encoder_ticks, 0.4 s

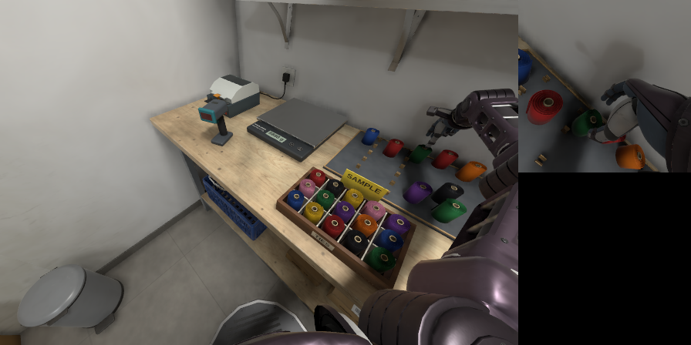R joints 103 76 -103 40 79 -52 21, 437 -718 103, 5 -6 -100, 60 -80 8, 54, tips 13 6 104, 20 73 105, 5 73 106, -8 33 56, -18 33 50. Torso joints 639. Base. Camera 128 -26 459, 66 -18 -73, -27 -96 0
3221,2917,871,2503,2943,1452,2288,54,13,6,104,20,73,105,5,73,106,-8,33,56,-18,33,50,639,0,0,2048

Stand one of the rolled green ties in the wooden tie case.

3210,2904,839,2477,2967,1481,2298,55,13,6,104,20,73,105,5,73,106,-8,33,56,-18,33,50,639,0,0,2048
